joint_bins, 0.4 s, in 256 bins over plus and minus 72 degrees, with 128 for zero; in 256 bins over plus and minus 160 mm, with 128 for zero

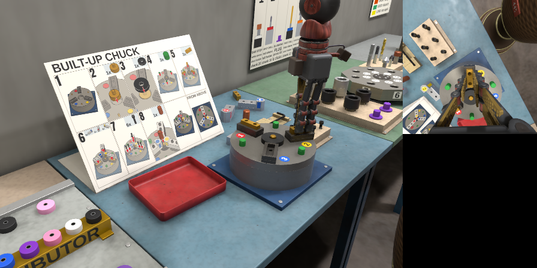R joints -21 2 38 109 1 31 -52, 433 159 129, -1 0 -100, -95 30 1, 16. Torso joints 204. Camera -93 780 507, 75 -47 -47, -53 -85 1

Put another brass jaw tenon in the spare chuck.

127 128 129 128 126 125 131 17 128
